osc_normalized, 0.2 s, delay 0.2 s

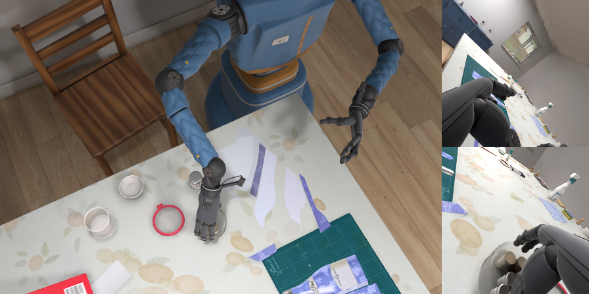R 660 -572 51, 2 -2 -100, 75 -66 2, 96, tips 17 -15 121, 29 103 124, 6 103 125, -17 96 121. L 632 -123 202, -4 -100 0, -100 4 0, 96, tips 17 21 117, 30 -111 121, 6 -116 119, -19 -116 116. Camera 1107 -733 1640, -39 17 -91, 45 90 -2

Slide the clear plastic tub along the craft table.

[-0.002, 0.000, -0.004, 0.000, 0.000, 0.000, -1.00, 0.000, -0.029, -0.015, 0.004, 0.080, -0.041, 0.000, 0.039, -0.020, -0.005, 0.082, -0.028, 0.000, 0.000, 0.000, 0.000, 0.000, 0.000, -1.00, 0.000, 0.000, 0.000, 0.000, 0.000, 0.000, 0.000, 0.000, 0.000, 0.000, 0.000, 0.000]
